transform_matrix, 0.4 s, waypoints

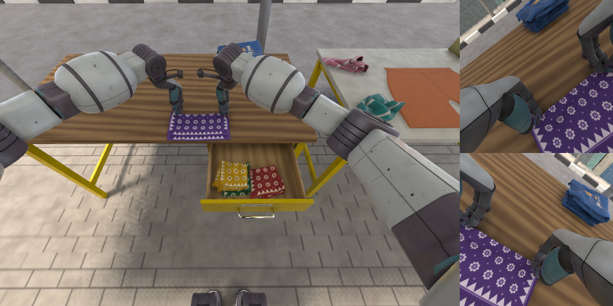R 807 30 843, -35 0 -94, 94 4 -35, 0, tips 21 58 150, 31 68 153, 5 68 153. L 811 239 842, -34 1 -94, -94 7 34, 0, tips 21 -56 149, 29 -68 153, 6 -67 153. Base. Head 0 56. Camera 196 0 1410, 56 0 -83, 0 -100 0
right matrix: -0.041 0.936 -0.348 0.807 0.999 0.044 0.001 0.030 0.016 -0.348 -0.937 0.843; gripper: 0.000; thumb: 0.021 0.058 0.150; index: 0.031 0.068 0.153; middle: 0.005 0.068 0.153
left matrix: -0.071 -0.939 -0.338 0.811 -0.997 0.072 0.009 0.239 0.016 0.337 -0.941 0.842; gripper: 0.000; thumb: 0.021 -0.056 0.149; index: 0.029 -0.068 0.153; middle: 0.006 -0.067 0.153
base: 0.000 0.000 0.000
head: 0.001 0.976

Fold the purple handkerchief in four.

right matrix: -0.041 0.933 -0.357 0.816 0.999 0.044 0.001 0.030 0.017 -0.356 -0.934 0.841; thumb: 0.024 0.072 0.143; index: 0.029 0.055 0.148; middle: 0.006 0.062 0.150
left matrix: -0.063 -0.936 -0.346 0.820 -0.998 0.064 0.006 0.238 0.016 0.346 -0.938 0.839; thumb: 0.024 -0.070 0.143; index: 0.029 -0.054 0.147; middle: 0.006 -0.062 0.150
